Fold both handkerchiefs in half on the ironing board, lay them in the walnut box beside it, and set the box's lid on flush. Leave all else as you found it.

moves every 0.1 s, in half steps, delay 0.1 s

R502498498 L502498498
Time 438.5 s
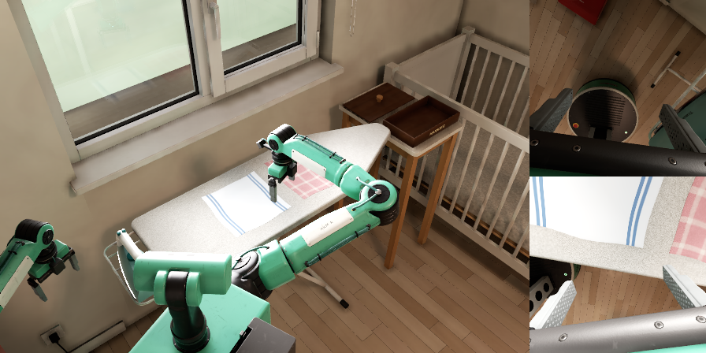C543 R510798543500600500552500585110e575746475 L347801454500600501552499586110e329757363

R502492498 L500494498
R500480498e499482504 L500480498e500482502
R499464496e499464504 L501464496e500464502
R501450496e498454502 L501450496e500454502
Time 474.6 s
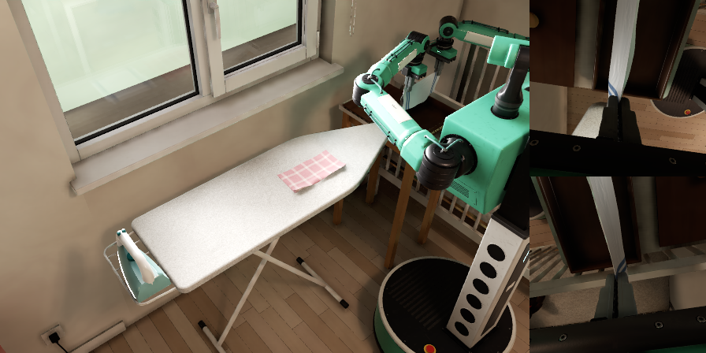C543 R680796715500600500440500580003e768757686 L643795686500600500560500420003e587747612

R459534538 L457538541
R465540534 L463542534502498500500
R471548524 L470548527
R483558511 L483558511
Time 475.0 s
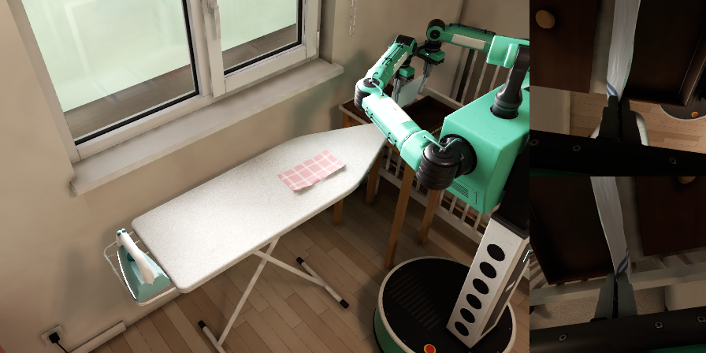C543 R672804724500600499440501580003e758760689 L634804695500600499560499420003e590753613

R497562496 L499564496e507532503
R513560480 L513562478e496528499
R525552464e529514490 L523554464
R532544455 L531544453
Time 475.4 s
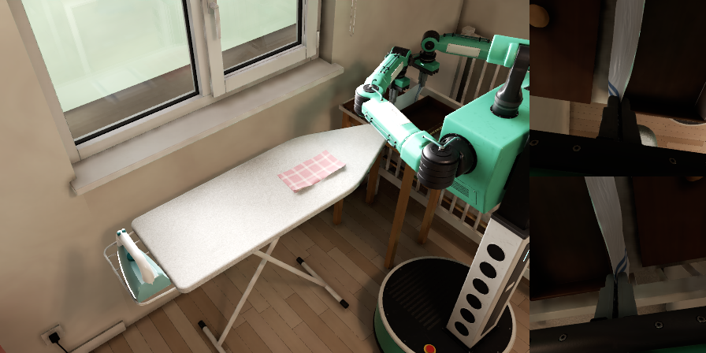C543 R671818724500600500440500580003e758765689 L633818696500600500560500420003e590759613

R535534448 L535534448
R537534446500500500500 L537532446
R537532448 L537532448
R537532448 L537534448
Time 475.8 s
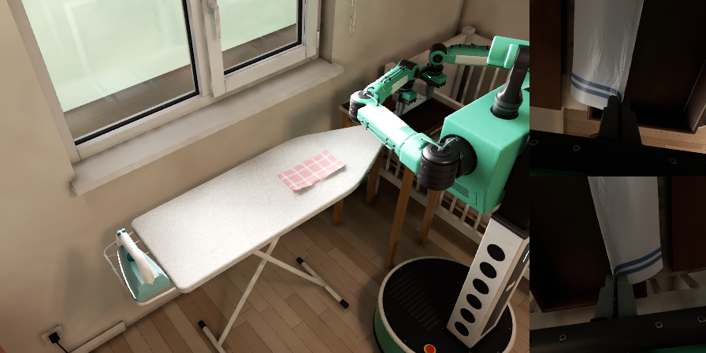C543 R678827714500600500440500580003e768767685 L640827685500600500560500420003e585764611

R537534448 L535534448
R533532453 L531530453e497516496
R528528459 L528528459e499516496
R524524468 L523524466e502516498
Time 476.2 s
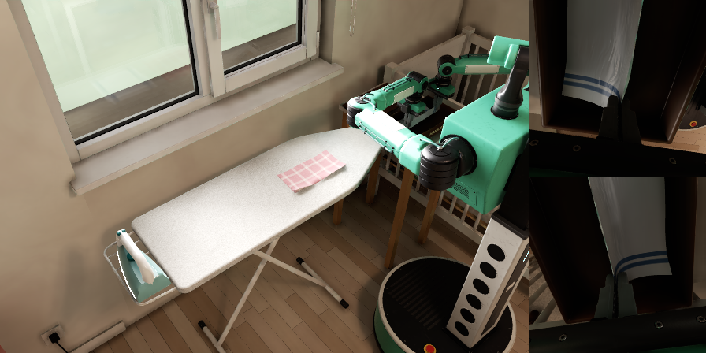C543 R686835704500600500440500580003e776768681 L648835675500600500560500420003e583769609

R516520473 L516520473e502510500
R510510484 L510510484e502506500
L503502493
hold
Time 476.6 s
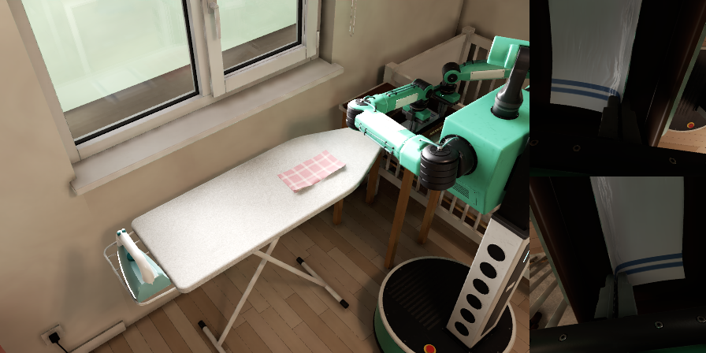C543 R690839699500600500440500580003e780768678 L652839670500600500560500420003e583771609

hold
R500498498500500500531 L500498498500500500531
hold
hold
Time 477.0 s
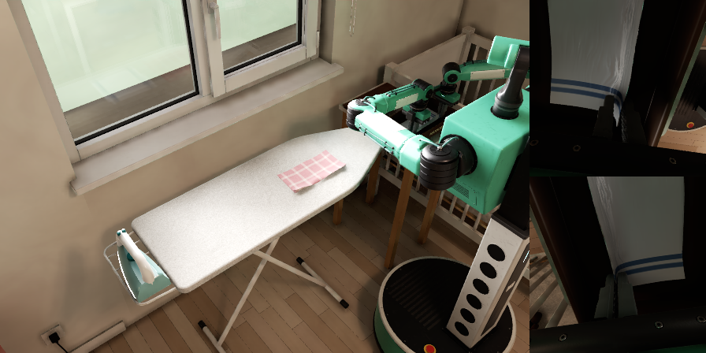C543 R690839699500600500440500580003e780768678 L652839670500600500560500420022e583771609

hold
hold
hold
hold
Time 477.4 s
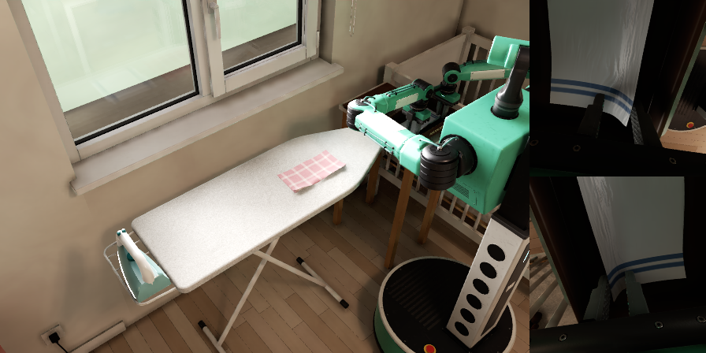C543 R690839699500600500440500580030e780768678 L652839670500600500560500420034e583771609

hold
R499494496 L499496496
R499480496 L499480496
R501462496 L501462494
R501438496 L501438496
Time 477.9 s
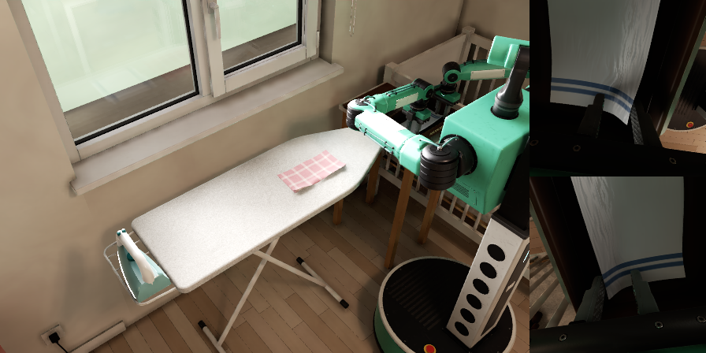C543 R690838699500600500440500580034e780768678 L652838670500600500560500420034e583770609

R499420494 L497418496
R491404491 L491406493
R478402485e480474515 L478404485e478446491
R449426467 L449426467
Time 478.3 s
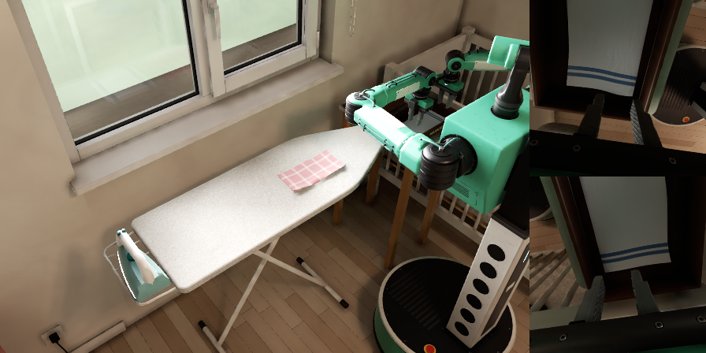C543 R690822698500600500440500580034e781764678 L652822669500600500560500420034e581763609

R424458449 L422458449
R410482438 L408482437500502500500
R408490437500502500500 L406490435e416492436
R412494436 L409494434
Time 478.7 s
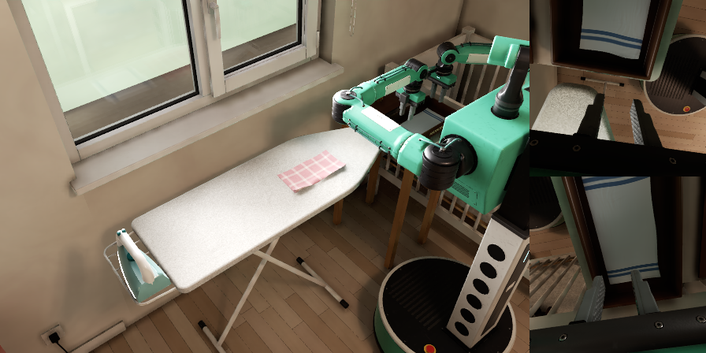C543 R675811689500600500440500580034e768763685 L637811660500600500560500420034e566757599

R411494434 L409494434
R410494436e393502526 L409494434
R410494436 L408494437
R409494434 L408494435
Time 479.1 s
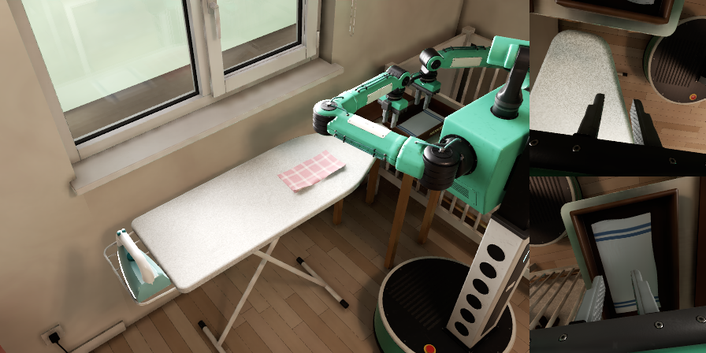C543 R656810675500600500441500580034e747764692 L617810646500600501559501420034e549756583

R410494436500502500500 L408494435498502500500e442498407
R410494436 L408494437e448496405
R410494436 L410494436e455494400
R410494436 L410494436
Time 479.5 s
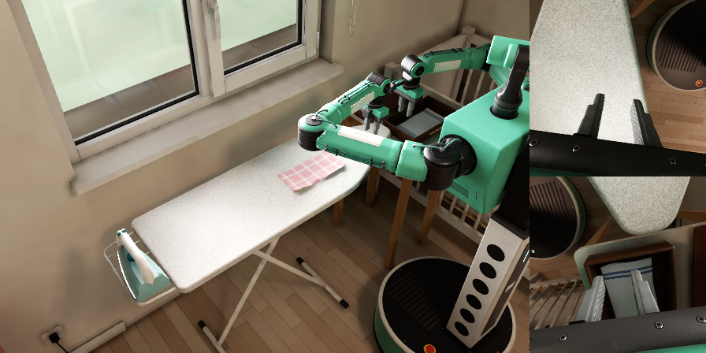C543 R636809661501600500441501581034e722765694 L596809633500600500559500419034e536755562

R412494436 L410494436
R412494436 L410494436500502500500
R412494436500502502500e394492467 L410494436
R412494438e399490462 L410494438
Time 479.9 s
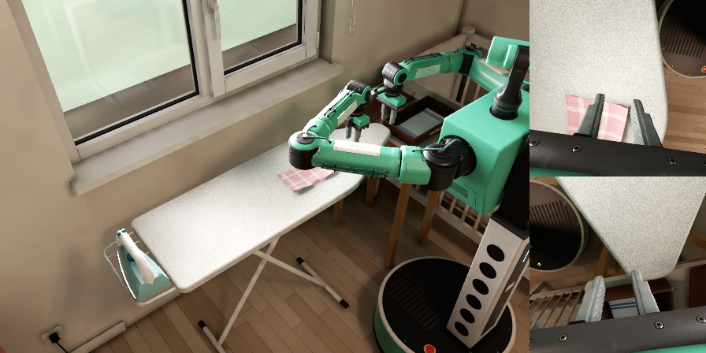C543 R616808648501600500441501581034e698765690 L576808619500600500558500419034e529755539

R412494438e401490456 L412494438
R412494438e406494451 L412494438
R414494438 L412494438
R416492440 L412492440
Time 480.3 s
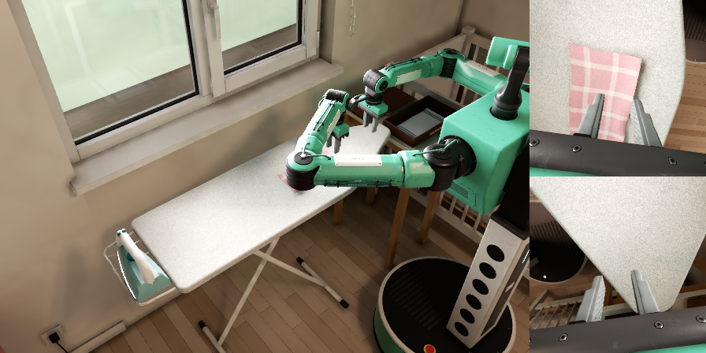C543 R596807634501600500442501581034e676763680 L556807605500600500558500418034e527755517

R417494444 L415494442
R424494449502502502500 L423492447500502500500
R432494451 L430494452
R441494458 L441494458e508494460
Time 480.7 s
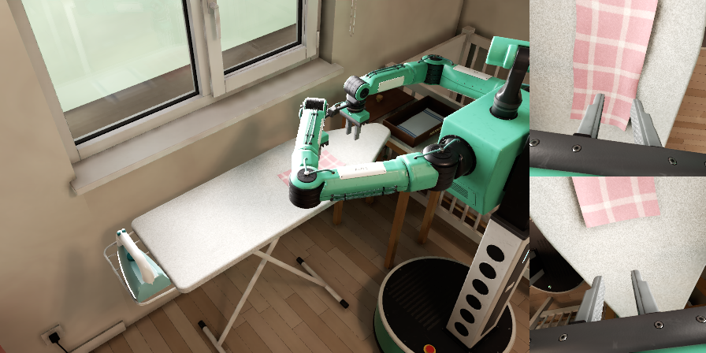C543 R578806621501600500442501582034e659761667 L537806593501600501557500418034e529755500

R450496465 L450494465
R459496472 L459494472
R468498476 L466496477
R482496487 L482496487
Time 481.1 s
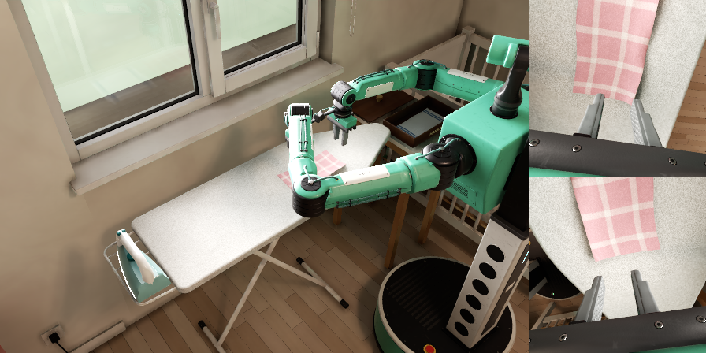C543 R566806613501600500443500582034e648760656 L525805584501600501557500418034e531755492

L495498495
hold
hold
hold
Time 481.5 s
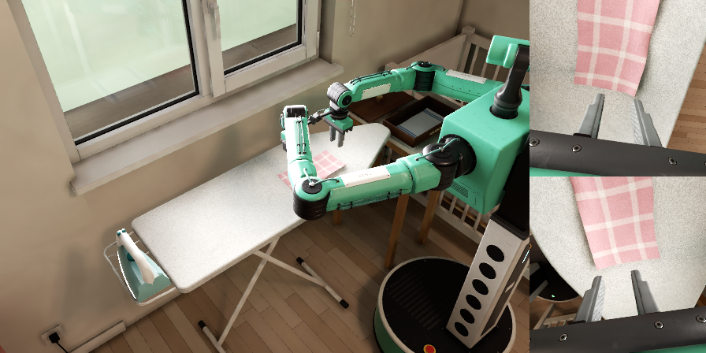C543 R563805611501600500443500582034e646759653 L522805583500600501557500418034e531755490

hold
R504498499 L504498501
L507496503
hold
hold
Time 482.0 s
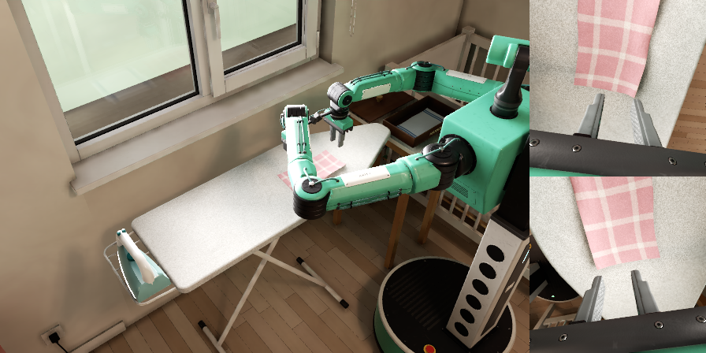C543 R563805611500600500443500582034e646759654 L523805583500600500557500418034e531755490

R504498499
hold
R507510495500500502509 L505510493500500502509
R512530484502502502500 L508530487502502502500
R514548474503504504500 L513546478502502502500
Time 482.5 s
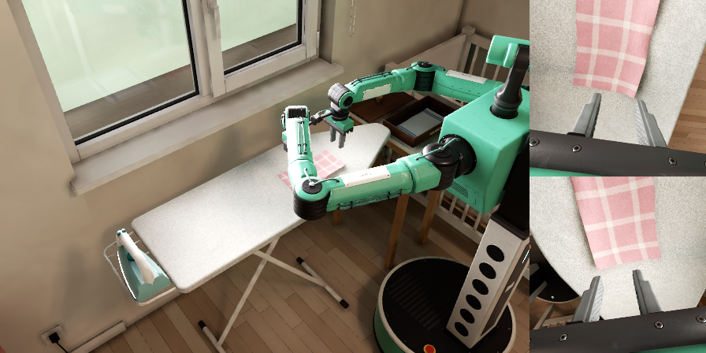C543 R564807611500600501443499582043e647760654 L523807582499600501557501418043e531755490

R515556467505504503500e497524494 L514554474505504503500
R516558469505502503500 L513556476505504503500e510510470
R513554476503502504500 L512552482505502503500
R508548487 L508546489
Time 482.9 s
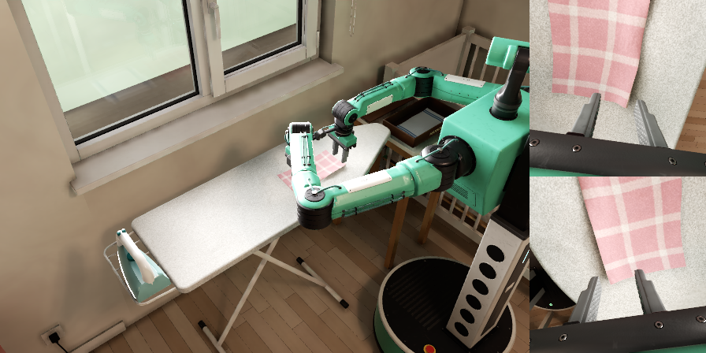C543 R567820604498600504445496583043e647765653 L525819577498600504555504417043e533758484

R505544495 L505544495
R504532499 L502534500
R504526499 L502526500
R504516499 L504514497
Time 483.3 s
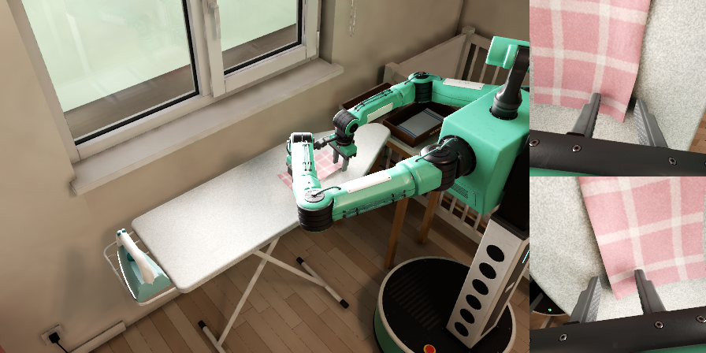C543 R567829603497600504446495584043e647771653 L525828576497600504555505417043e534759483

hold
hold
hold
R497500507502500500460 L497498507500500500460
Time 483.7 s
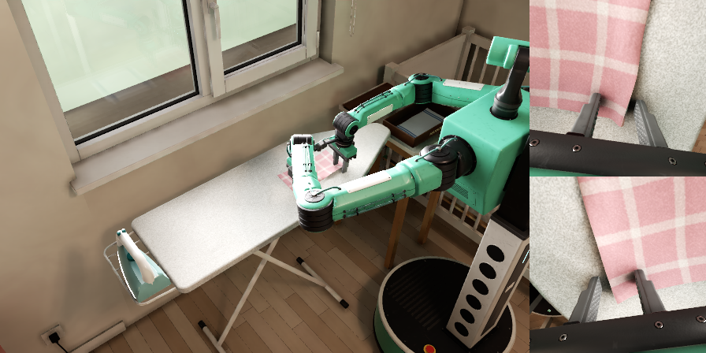C543 R567830603497600504446495584043e647772653 L526830576497600504555505417043e534759482

R494500513502500500460 L492498513500500500460
R492500515500500500467 L492500515500500500461
R494500511 L494500513
R496502513 L496500511
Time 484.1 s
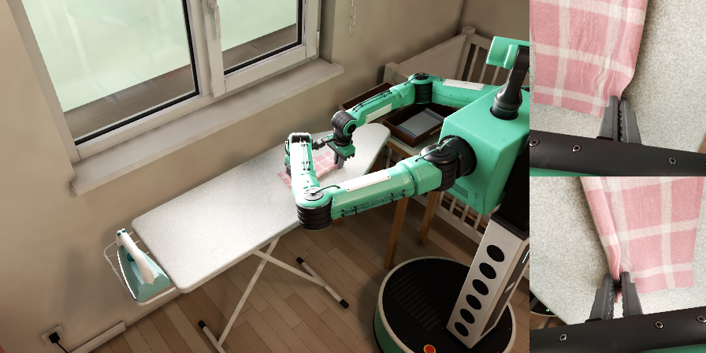C543 R566830605497600504445495584010e647772652 L524829579497600504555505417002e533760485

R496502511 L495500509
R497500508 L497498507
R499498506 L499496506
hold
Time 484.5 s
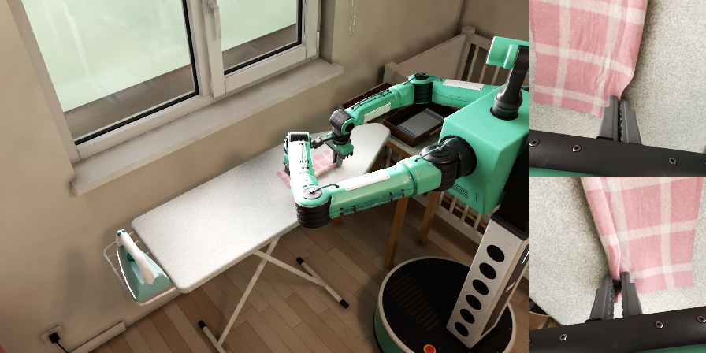C543 R565829607497600504445495584010e647772652 L523829580497600504555505417002e532760486

hold
R502500502
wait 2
R504498499 L502498500
R504496499
hold
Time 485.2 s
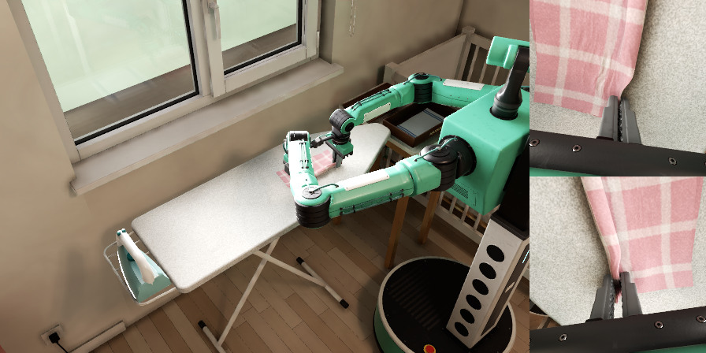C543 R564829607497600504445495584009e647772652 L523829581497600504555505417002e532760487

hold
R501482504 L501482504498500500500
R497464508498500500500 L497464508496500499500
R494444513496500499500 L492444515
R490428518495500497500 L490428518496500499500e490480528
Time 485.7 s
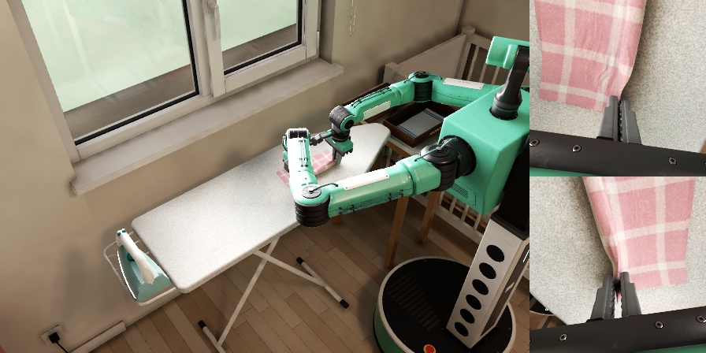C543 R564826608497600504445496584008e647770653 L522826582498600503555504417002e532760488

R491410520495500497500 L491410520493500497500
R490398518e491442495 L491398520
R492392517 L493394519498500498500
R501394518500500500500 L499396520
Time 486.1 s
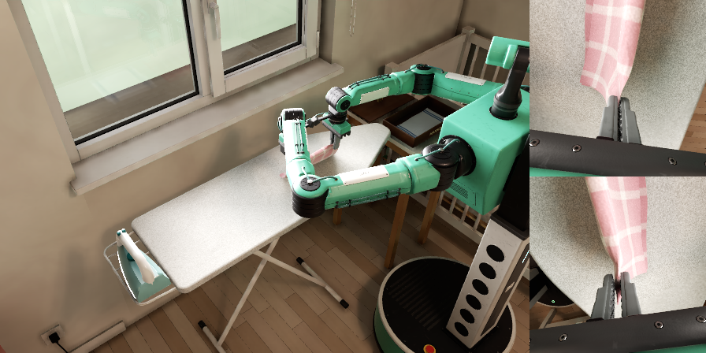C543 R561808612499600500445499584008e646760653 L519808586499600500555500417002e530755493

R523410533 L521408531
R546430550 L545428548e490470556
R568458563 L570458561
R581486569498498500500e567496573 L583486567
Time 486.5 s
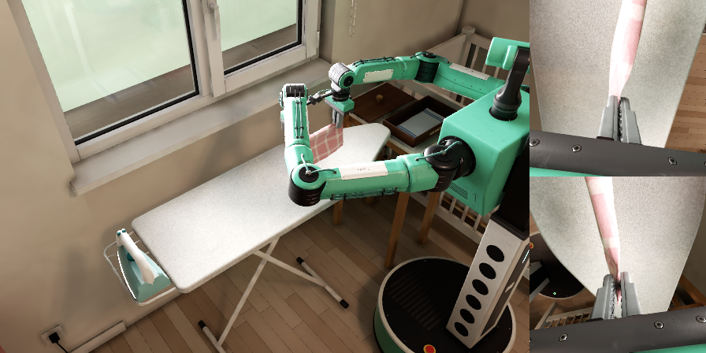C543 R565788619499600501445499584008e650750658 L523788593500600500555500416002e528750502

R585502568e578484573 L587502566500498500500
R587504566500498498500e583484569 L586504564
R586504564e577500559 L586506562
R586506564e583512556 L588506562
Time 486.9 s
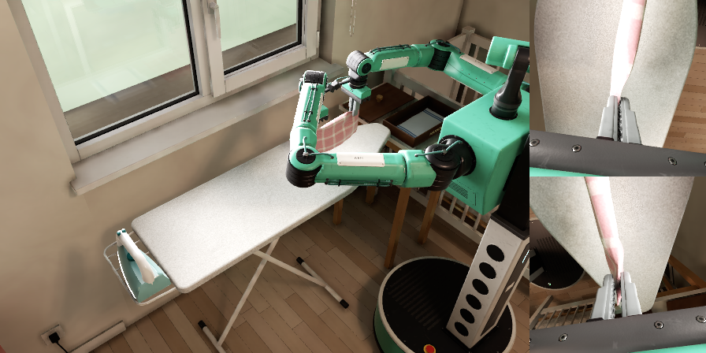C543 R582787634499600500444499583008e667748674 L541787607500600500556500417002e527748517

R587508566e586514552 L588506564500498500500
R587506568500498498500e583512544 L586506564
R585504568e587512540 L586504564
R585504566e590510535 L586504564
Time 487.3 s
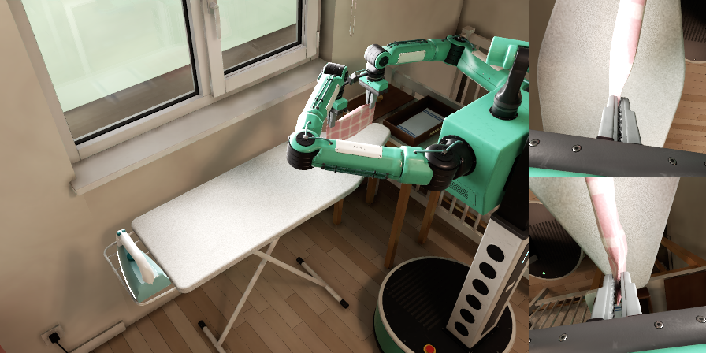C543 R601789649499600500443500582008e686750685 L560789622500600499557500418002e528746536

R586506564 L586506564500498500500
R586506564500498500500 L586506564
R585506566 L586504564
R585504566 L586504562e542498591
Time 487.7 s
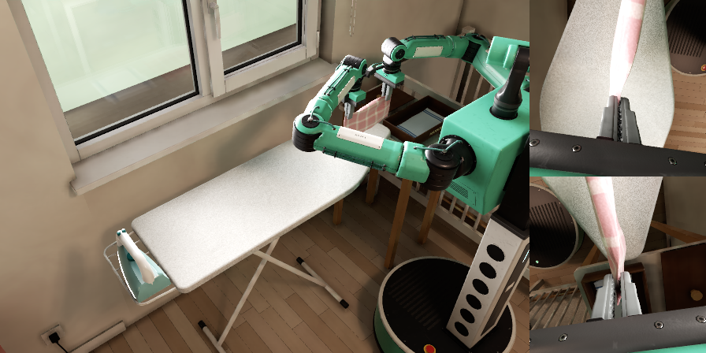C543 R619790664499600500442500582008e707752692 L578790636500600499557499418002e534746556

R585504566 L586504562502498500500e547492588
R584504564500498498500 L584506562
R585504566e587506499 L584506564
R583506567e588502495 L584504564
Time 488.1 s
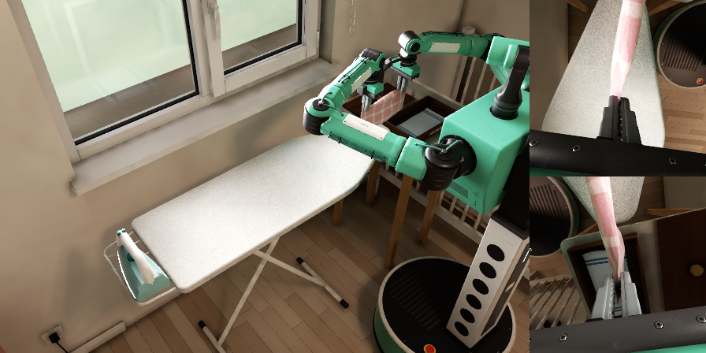C543 R637792679499600500442500581008e728755695 L596792650500600499558499419002e544745575

R582506565 L584504562502498500500
R582504563 L584506560
R580504563502498500500 L582506561
R578504561 L577504559500498500500
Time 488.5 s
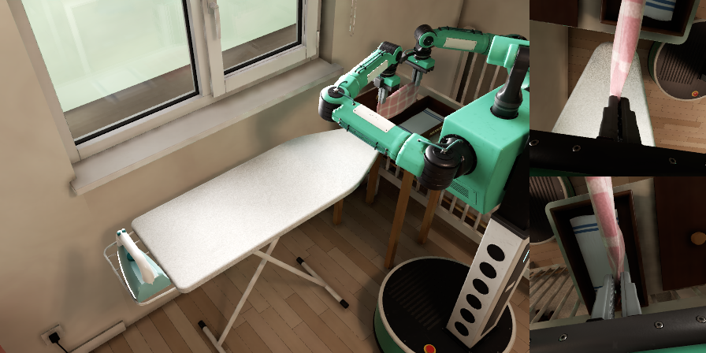C543 R655793694500600500441500581008e747756693 L615793665500600499559500419002e558745592

R571504554 L570504552e573496554
R564502547 L563504545
R553500541e542498486 L554502539
R546500536500498500500e534496487 L547502533
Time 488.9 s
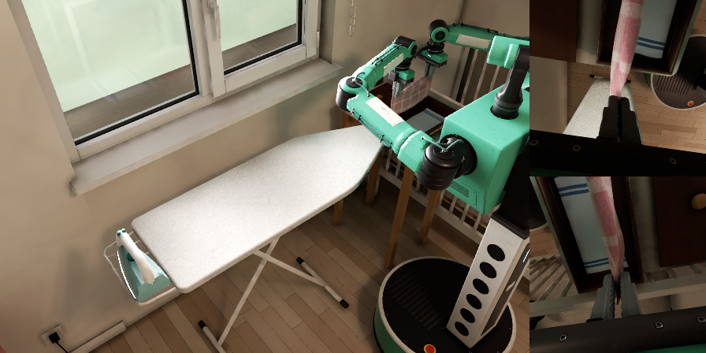C543 R671795707500600500441500580008e761757689 L631795677500600499559499420002e574745604

R539500529 L539502529
R531502522 L531500522
R518498512 L518500512
hold
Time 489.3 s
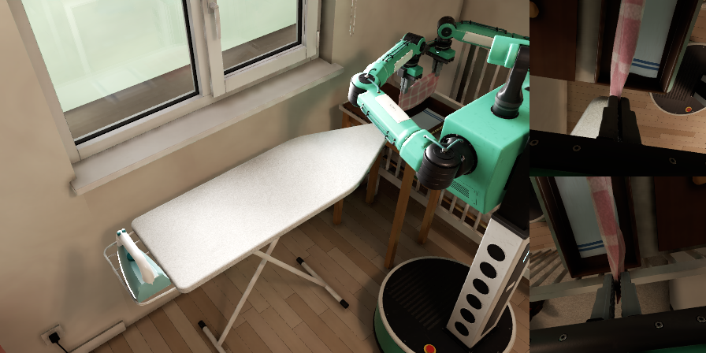C543 R679795714499600500440500580008e768756686 L640795684500600499559499420002e584745610

R500496498 L499498496
hold
hold
hold
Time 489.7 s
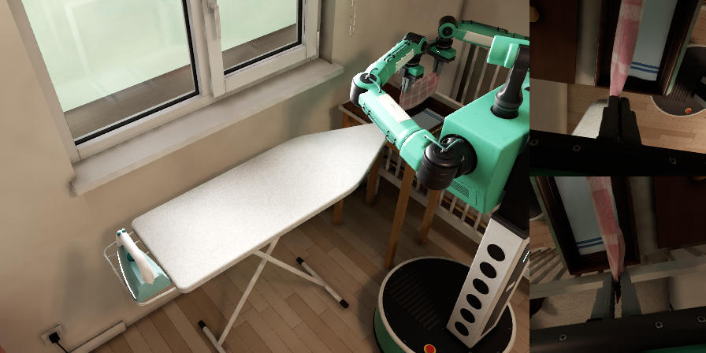C543 R680795715500600500440500580008e768756686 L641796685500600499559500420002e585745610

R497498496 L497498496
L497498494
L497498494
hold
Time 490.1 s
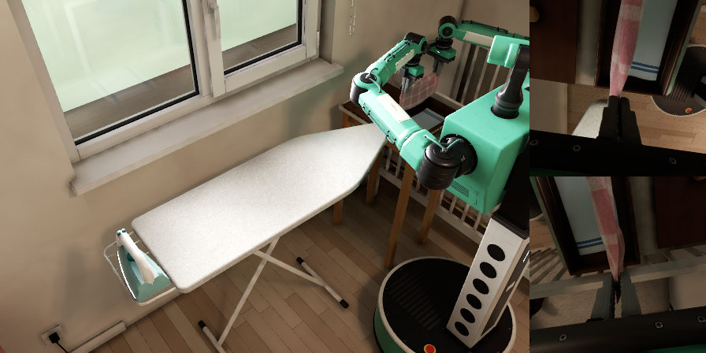C543 R680795715499600500440500580008e768756686 L641796685500600499559500420002e585745610

hold
hold
R484504516 L484504516500498500500
R471510535 L469510537502498500500
R462518546500500498500 L461518548
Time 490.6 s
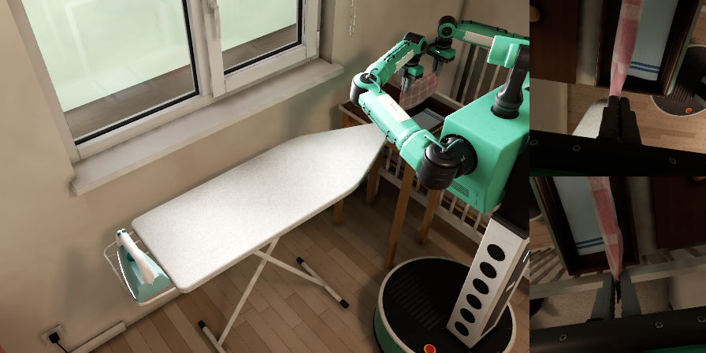C543 R679796716499600500440500580008e767757686 L639796686500600499560500420002e585746611

R462526546 L461526548
R473542534 L473540534
R486558516e484516504 L486556516
R500564498 L500564498e504532501
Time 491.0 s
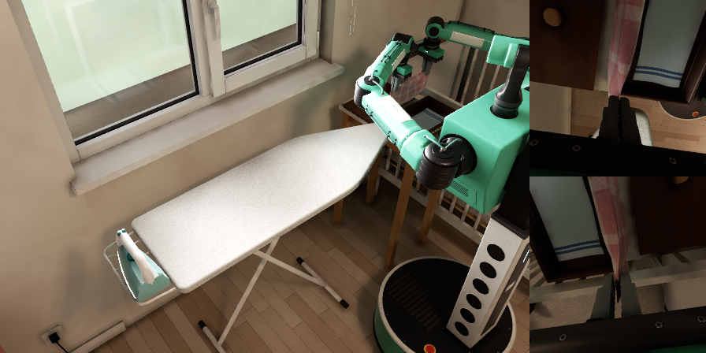C543 R671802726500600499440501580008e757759690 L632803696500600499560499420002e590750613

R510564486 L508564485
R520558471 L518556471
R526550460 L526552460
R533544453 L531544453
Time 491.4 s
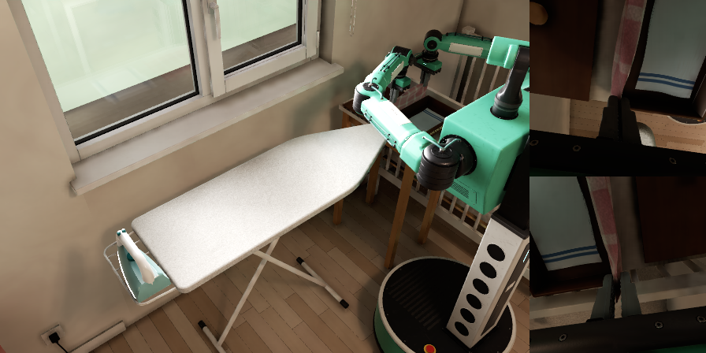C543 R673817724500600500440500580008e760763689 L633817694500600500560500420002e588757612

R535538448 L537538450
R537536448 L537536448e491520495
R537534448 L537536446e489520492
R537534446 L537534446e493518495
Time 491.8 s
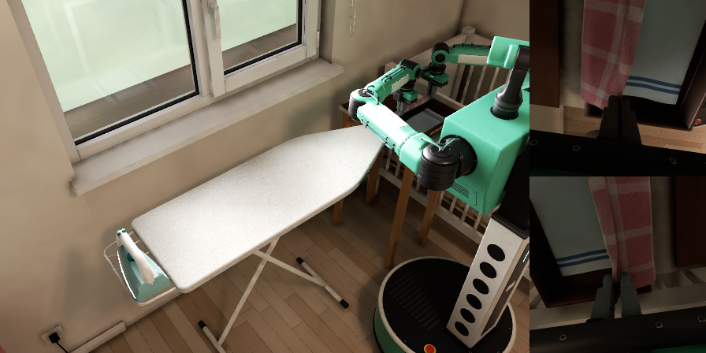C543 R681826714500600500440500580008e770766684 L641826684499600500560501420002e585762610

R537532448 L537532448
R533528453 L533528453
R530526457 L530526457
R523522466 L523522464
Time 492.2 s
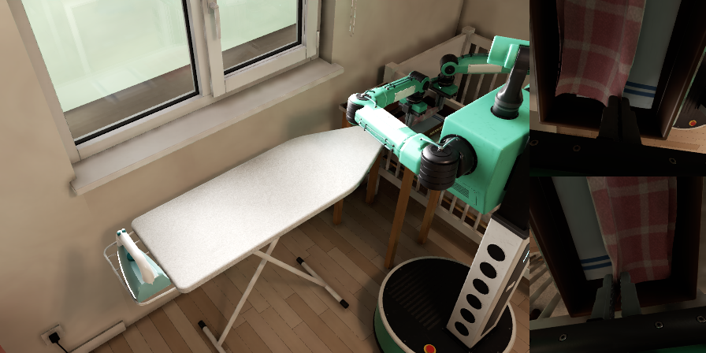C543 R688833703500600500440500580008e779767680 L649833674499600500560500420002e583766609

R518516473 L518516473
R510506482 L510508484
R503500492 L503502492
R500498498
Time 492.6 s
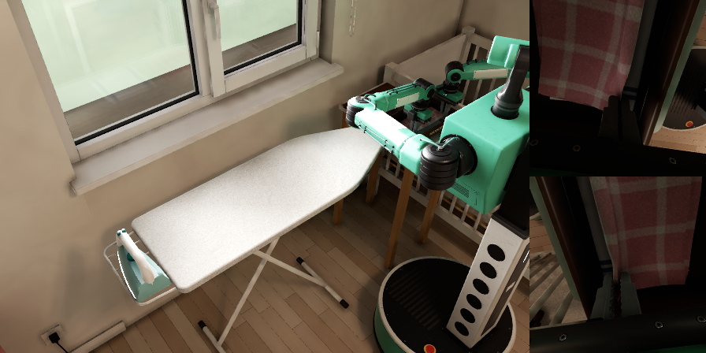C543 R693837697500600500440500580008e783767677 L653837668500600500560500420002e583768609

hold
hold
hold
R500498498500500500524 L502498498502500500530
hold
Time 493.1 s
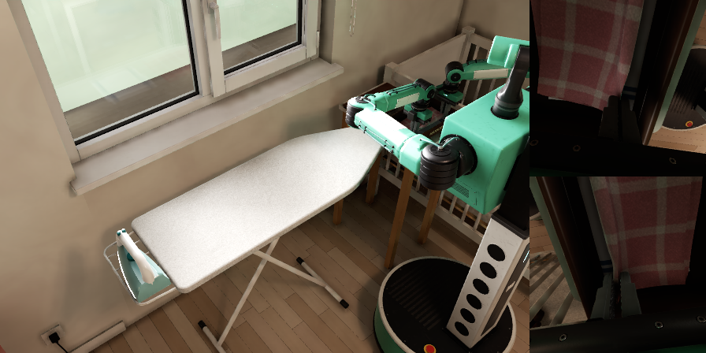C543 R693837697500600500440500580008e783767677 L653838668500600500560500420002e583768609

hold
hold
hold
hold
R499488496 L499490496
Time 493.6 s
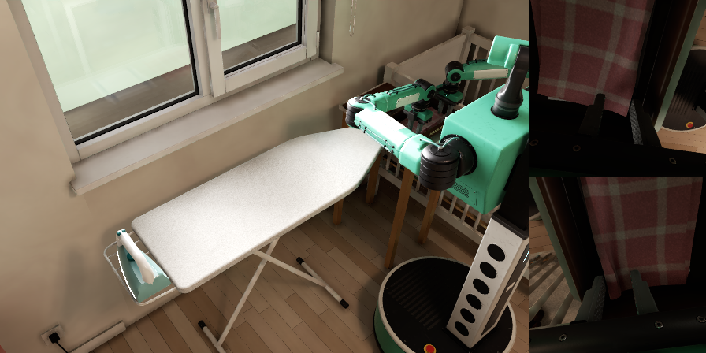C543 R693838698500600500440500580032e783767677 L653838668500600501560501420032e583768609

R501474496 L499474496500500498500
R501452496 L501452496e498474502
R501432496 L501432496e496458503
R497416496e502478502 L497416494
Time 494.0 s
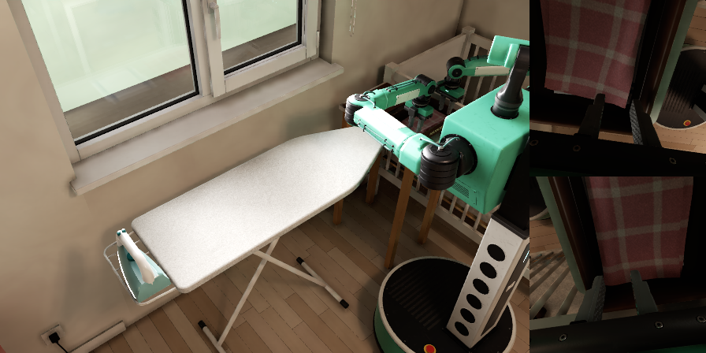C543 R693830697500600500440500580032e783765677 L653830668501600500560500420032e582766609

R493404497e497476505 L493404491
R481406497e486480512 L480404477
R466428491e465486523 L462422451
R454450489 L447440431
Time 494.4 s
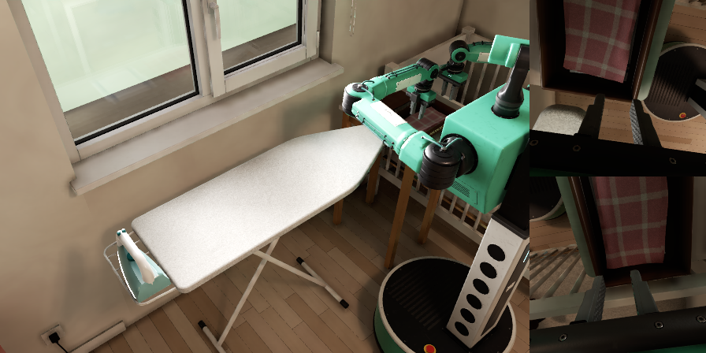C543 R690811697500600500440500580032e783761678 L651811664501600501560500420032e578754607

R448464487 L440452422
R447474486 L439460418
R449476485 L443466417
R454478487 L448468423
